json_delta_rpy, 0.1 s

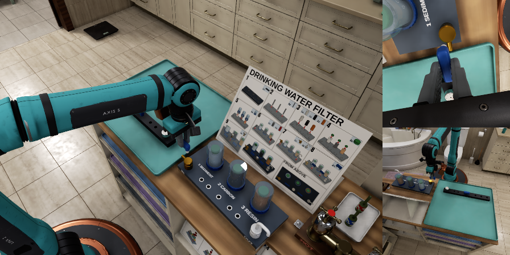R 510 -217 140, 0 1 -100, -96 29 0, 15. Camera 48 -571 844, 55 38 -74, 54 -84 -3

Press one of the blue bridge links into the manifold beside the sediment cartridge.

{"arm": {"position": {"x": -7.3, "y": -19.0, "z": -3.8}, "grip": 0.00}}
